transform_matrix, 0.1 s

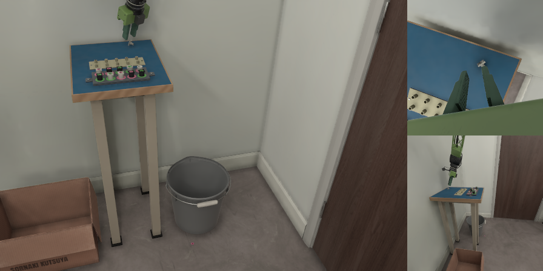R 1077 60 841, 11 36 -93, 98 -22 3, 28. Camera -46 -848 1401, 73 37 -58, 47 -88 4
matrix: 0.190 0.976 0.107 1.077 0.908 -0.217 0.359 0.060 0.374 0.029 -0.927 0.841; gripper: 0.028

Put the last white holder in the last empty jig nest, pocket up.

matrix: 0.034 0.996 0.088 1.087 0.919 -0.066 0.388 0.070 0.392 0.068 -0.918 0.837
